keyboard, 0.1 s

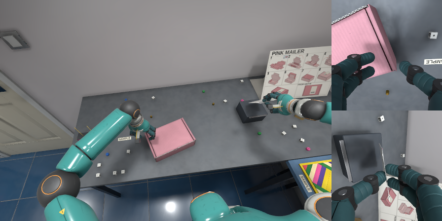R 464 651 480, -10 71 70, -12 -71 70, 0, tips 0 -9 145, 12 6 146, -12 8 146. L -134 706 335, 8 100 2, -100 8 2, 35, tips 0 27 145, 12 -25 147, -12 -26 147. Base. Camera 848, -4 83 56, 100 5 0

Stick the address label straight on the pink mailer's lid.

-
